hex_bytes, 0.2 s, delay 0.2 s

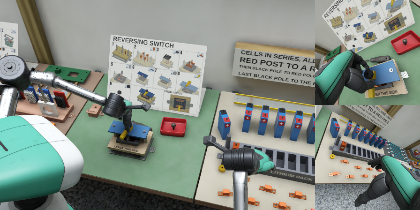R 218 858 585, 0 100 0, 68 0 73, 96, tips 15 -12 123, 21 106 124, 4 106 125, -13 107 122, -28 104 102. L -157 947 893, 1 100 -1, -4 -1 -100, 19, tips 15 -23 124, 15 -71 126, 6 -44 74, -10 -40 66, -21 -40 60. Base. Camera 1926, -4 69 72, 100 5 0

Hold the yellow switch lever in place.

8008008008008008000008008008008008008008008008008008008008008008007F88007FC8078182D5CCA800800800800800800800800800800800800800800800800800800
